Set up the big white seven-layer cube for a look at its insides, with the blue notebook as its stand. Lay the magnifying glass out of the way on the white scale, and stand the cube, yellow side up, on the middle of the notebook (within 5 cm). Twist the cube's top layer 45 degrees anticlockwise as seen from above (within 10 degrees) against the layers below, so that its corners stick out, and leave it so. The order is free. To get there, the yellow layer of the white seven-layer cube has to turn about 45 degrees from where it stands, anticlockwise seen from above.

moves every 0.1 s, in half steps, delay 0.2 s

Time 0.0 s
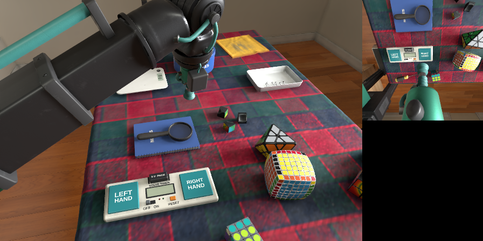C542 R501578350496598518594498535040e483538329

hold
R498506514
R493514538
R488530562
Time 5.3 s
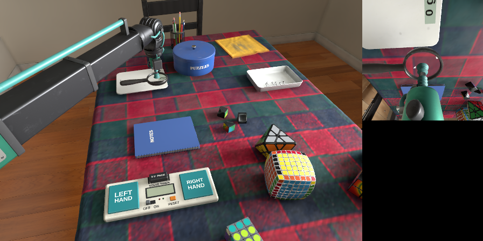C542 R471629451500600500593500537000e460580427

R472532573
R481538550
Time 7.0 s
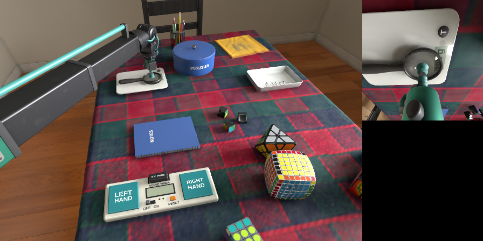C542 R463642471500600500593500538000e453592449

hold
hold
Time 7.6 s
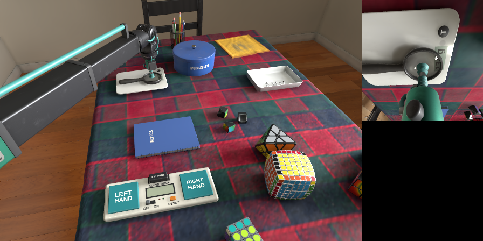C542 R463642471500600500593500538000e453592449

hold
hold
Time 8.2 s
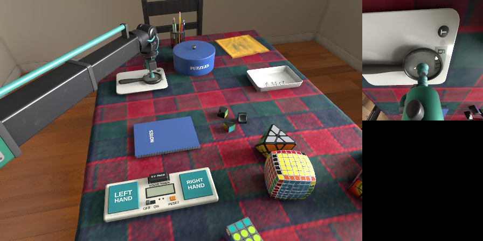C542 R463642471500600500593500538040e453592449

R502462498
R504440494504500498500
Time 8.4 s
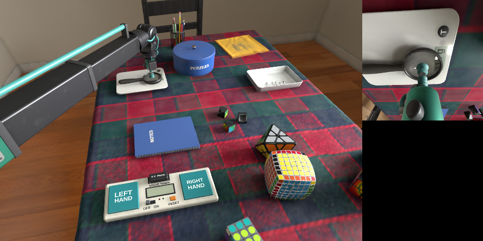C542 R464642471500600500593500538040e453592449

R510422486510500494500
R521406471520500489500
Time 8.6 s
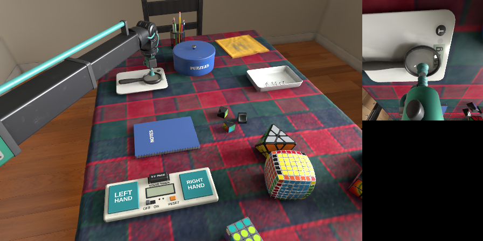C542 R464636471500600501593500538040e454585448

R533402455530500485500
R546412439539500479500
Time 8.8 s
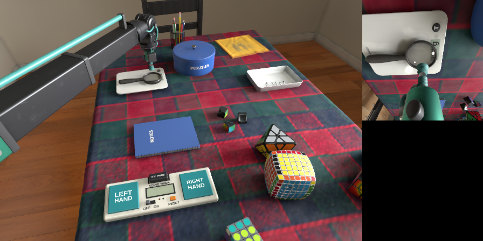C542 R465629470502600504592497538040e454581446

R556426429543500475500
R560442422545502471500
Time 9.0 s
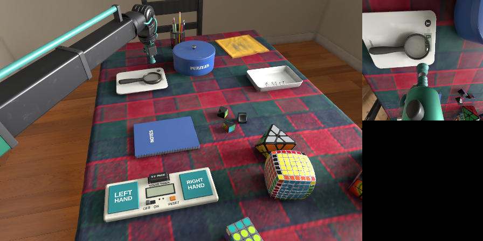C542 R468619465507599515592488537040e454572436

R564454416543502469500
R568464412539502467500
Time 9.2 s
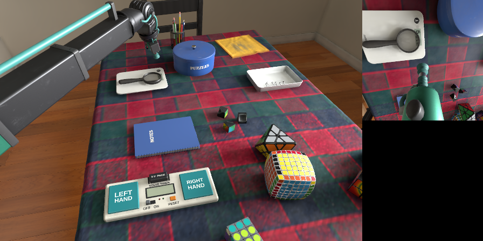C542 R476609456518592534590470533040e455566414

R570470412537502467500
R572476408533504465500
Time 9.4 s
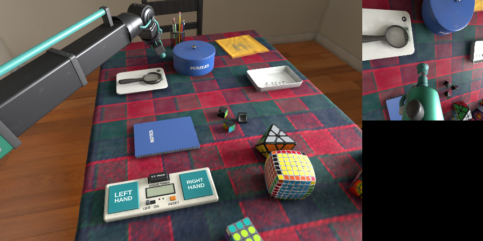C542 R483604446529583547585455526040e456567399

R572480404527506467500
R572486404517506472500
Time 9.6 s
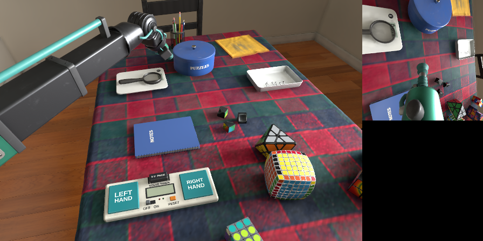C542 R491601436539572558579442518040e458569385

R577490398505506478500
R577492402494508486500
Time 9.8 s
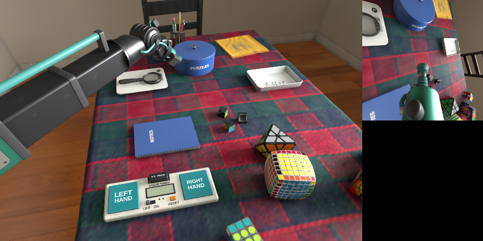C542 R497600429546563562574434513040e459571379

R579494400490508490500
R579496398486508494500
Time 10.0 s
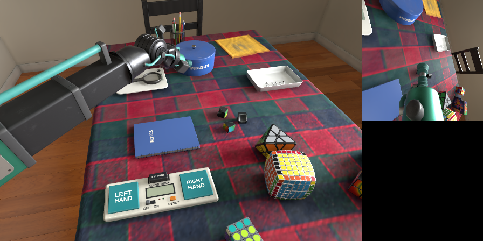C542 R507598415554557562567427509040e466572365

R579500398480508499500
R577502402472506511500
